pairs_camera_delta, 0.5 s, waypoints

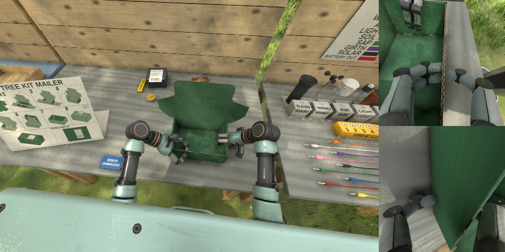R 158 80 719, -45 25 86, -88 -26 -39, 25, tips 0 -20 127, 12 24 131, -12 22 131. L -11 121 652, 75 44 50, -11 83 -55, 0, tips 0 10 128, 12 -5 130, -12 -6 129. Base. Head 7 56. Camera 661, 0 -56 -83

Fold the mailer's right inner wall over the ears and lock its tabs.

R: position x=+2 y=-3 z=-6 rotation rx=+1.7 ry=-14.0 rz=+5.1 grip=-16 thumb thumb_x=+0 thumb_y=+8 thumb_z=-3 index index_x=+0 index_y=-12 index_z=-7 middle middle_x=+0 middle_y=-12 middle_z=-6 | L: position x=-1 y=+5 z=+7 rotation rx=-0.3 ry=-0.3 rz=+0.3 thumb thumb_x=+0 thumb_y=-13 thumb_z=-8 index index_x=+0 index_y=+12 index_z=-6 middle middle_x=+0 middle_y=+9 middle_z=-5 | base forward=+0 left=+0 turn_left=+0.0 | head pan=-0.1 tilt=+0.0
